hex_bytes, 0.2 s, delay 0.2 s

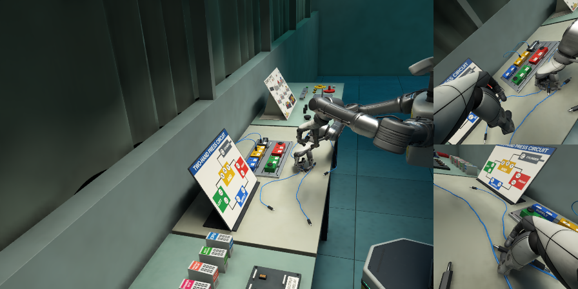R 376 896 1654, 4 95 -31, -98 -2 -18, 6, tips 17 35 122, 18 67 123, 7 47 80, -11 43 71. L 352 688 1494, 0 100 0, 79 0 -62, 12, tips 16 -30 122, 18 -71 124, 7 -47 80, -11 -44 71. Base. Camera 899, -3 40 92, 100 8 0

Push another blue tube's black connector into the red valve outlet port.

800800800800800800FFF7F68107FF7F87EC800800800800800800800800800800800800800E24800800800800800800800800800800800800800800800
